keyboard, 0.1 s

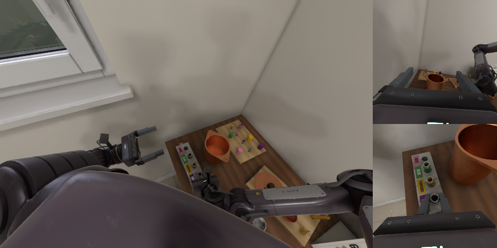R 66 636 169, -14 76 64, 98 0 22, 23. L -113 412 237, 92 -4 38, 38 -11 -92, 110. Base. Camera 697, 0 80 60, 100 0 0

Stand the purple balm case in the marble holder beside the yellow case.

R> f2 w1 x5
